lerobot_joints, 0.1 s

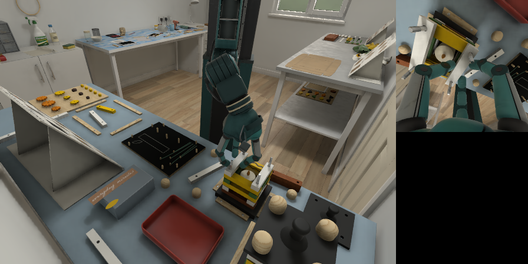R joints -5 11 99 34 -88 125, 466 94 110, 0 0 -100, -41 -91 0, 32, tips 0 -24 152, 21 12 152, -21 12 152. Torso joints 798. Base. Camera 900 75 501, -80 -16 -58, -23 97 3
{"j1.pos": -4.9, "j2.pos": 11.1, "j3.pos": 98.7, "j4.pos": 34.0, "j5.pos": -87.9, "j6.pos": 124.8, "grip.pos": 21, "thumb_x.pos": 0.0, "thumb_y.pos": -23.6, "thumb_z.pos": 152.4, "index_x.pos": 21.2, "index_y.pos": 12.3, "index_z.pos": 152.2, "middle_x.pos": -21.1, "middle_y.pos": 12.2, "middle_z.pos": 152.3, "t1.pos": 798.5, "forward.pos": 0.0, "left.pos": 0.0, "turn_left.pos": 0.0}

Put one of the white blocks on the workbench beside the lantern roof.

{"j1.pos": -4.9, "j2.pos": 11.1, "j3.pos": 98.7, "j4.pos": 34.0, "j5.pos": -88.0, "j6.pos": 124.8, "grip.pos": 18, "thumb_x.pos": 0.0, "thumb_y.pos": -20.2, "thumb_z.pos": 150.5, "index_x.pos": 16.7, "index_y.pos": 10.0, "index_z.pos": 150.2, "middle_x.pos": -16.6, "middle_y.pos": 9.9, "middle_z.pos": 150.4, "t1.pos": 798.5, "forward.pos": 0.2, "left.pos": 0.0, "turn_left.pos": 0.0}
